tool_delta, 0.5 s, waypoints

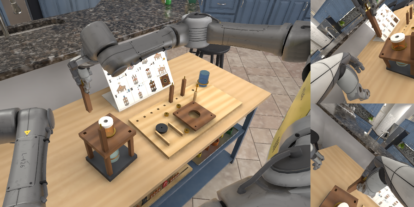R -234 462 615, 1 100 0, -75 1 66, 4, tips 16 37 134, 17 65 135, 7 48 68, -11 47 60. L -347 574 449, 0 100 0, 28 0 -96, 60, tips 12 -13 134, 26 -89 135, 7 -89 135, -11 -44 71. Base. Camera 836, 2 65 76, 100 -2 0

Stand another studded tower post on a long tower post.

R542501565499500499496t502521492i503480492m500499500r500499500 L500500500500500500501t500501500i500499500m500500500r500500500 B500500500
